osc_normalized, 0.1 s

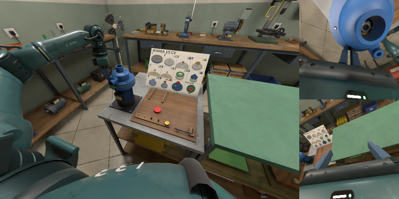R 214 -502 483, 86 4 -50, -3 -99 -14, 110. L 497 422 209, 0 -1 -100, -75 -66 1, 9. Base. Head 20 42. Camera 107 29 495, 69 26 -67, 35 -94 0

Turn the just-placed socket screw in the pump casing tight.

[0.000, 0.000, 0.000, 0.000, 0.000, 0.000, -1.00, 0.008, 0.001, 0.000, 0.002, -0.006, -0.362, 1.00, 0.000, 0.000, 0.000, 0.000, 0.000]
